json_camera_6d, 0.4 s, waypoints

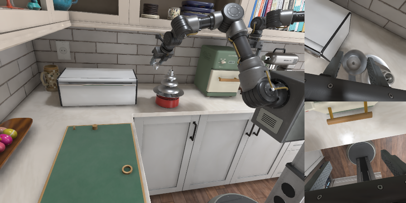R 606 -268 1098, -8 89 44, 97 -4 26, 110. L 23 -234 1040, -38 38 84, 87 -14 46, 52. Camera 532, 8 -89 -44
{"right": {"position": [0.606, -0.268, 1.098], "rotation": [-0.248, -0.448, 0.859, 0.965, -0.038, 0.259], "gripper": 0.110}, "left": {"position": [0.023, -0.234, 1.040], "rotation": [-0.298, -0.913, 0.280, 0.875, -0.143, 0.463], "gripper": 0.052}}

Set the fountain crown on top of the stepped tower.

{"right": {"position": [0.606, -0.268, 1.098], "rotation": [-0.248, -0.449, 0.859, 0.965, -0.037, 0.259], "gripper": 0.110}, "left": {"position": [0.112, -0.257, 1.063], "rotation": [-0.200, -0.925, 0.324, 0.935, -0.081, 0.345], "gripper": 0.042}}
